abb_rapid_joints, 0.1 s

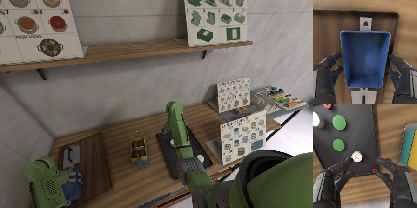R joints 10 12 30 74 115 155 24, 538 -279 1000, 0 0 -100, 17 99 0, 51, tips 19 -34 147, 18 33 147, -18 34 146, -18 -34 146. L joints 26 2 32 66 137 124 31, 476 386 897, 0 0 -100, -16 99 0, 114, tips 18 65 147, 18 -65 147, -18 -65 147, -18 65 147. Torso joints 837. Base. Camera 115 -27 1693, 72 -25 -65, -32 -95 0
T_ROB_R: MoveAbsJ [10.3,11.6,29.7,73.9,114.6,154.5,23.7], vmax, fine, tool0;
T_ROB_R: g_MoveTo 51.5;
T_ROB_R: Set_thumb [18.6,-34.0,146.7];
T_ROB_R: Set_index [18.4,33.5,146.9];
T_ROB_R: Set_middle [-18.4,33.6,146.4];
T_ROB_R: Set_ring [-18.4,-33.6,146.4];
T_ROB_L: MoveAbsJ [25.5,2.0,31.5,66.2,137.0,123.5,31.0], vmax, fine, tool0;
T_ROB_L: g_MoveTo 114.2;
T_ROB_L: Set_thumb [18.4,64.8,146.7];
T_ROB_L: Set_index [18.4,-65.3,146.5];
T_ROB_L: Set_middle [-18.4,-64.7,146.6];
T_ROB_L: Set_ring [-18.4,64.8,146.6];
Set_torso [836.5];
Set_base [0.0,0.0,0.0];

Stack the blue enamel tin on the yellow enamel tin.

T_ROB_R: MoveAbsJ [10.3,11.5,29.8,73.9,114.6,154.6,23.6], vmax, fine, tool0;
T_ROB_R: Set_thumb [18.6,-34.1,146.7];
T_ROB_R: Set_index [18.4,33.6,146.8];
T_ROB_R: Set_middle [-18.4,33.6,146.3];
T_ROB_R: Set_ring [-18.4,-33.5,146.3];
T_ROB_L: MoveAbsJ [25.6,2.2,30.5,66.0,138.1,121.7,32.0], vmax, fine, tool0;
T_ROB_L: g_MoveTo 113.9;
T_ROB_L: Set_thumb [18.4,64.8,146.8];
T_ROB_L: Set_index [18.4,-65.2,146.2];
T_ROB_L: Set_middle [-18.4,-64.9,146.6];
T_ROB_L: Set_ring [-18.4,64.7,146.5];
Set_base [-0.1,0.0,0.0];
